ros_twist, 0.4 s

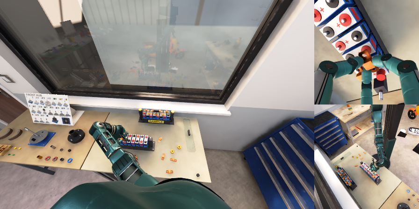R 250 468 1000, 12 8 -99, -85 53 -6, 17, tips 0 -15 152, 17 10 152, -13 8 153. Base. Head 34 46. Camera 97 46 1731, 57 39 -72, 56 -83 0

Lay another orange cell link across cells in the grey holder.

twist: {linear: {x: -0.001, y: -0.002, z: -0.028}, angular: {x: 0.00, y: 0.00, z: -0.03}}
gripper: {position: 0.002}
thumb: {thumb_x: 0.000, thumb_y: 0.000, thumb_z: 0.000}
index: {index_x: 0.000, index_y: 0.000, index_z: 0.000}
middle: {middle_x: 0.000, middle_y: 0.002, middle_z: 0.000}
cmd_vel: {linear: {x: 0.000, y: 0.000}, angular: {z: 0.000}}
head: {pan: 0.00, tilt: 0.00}
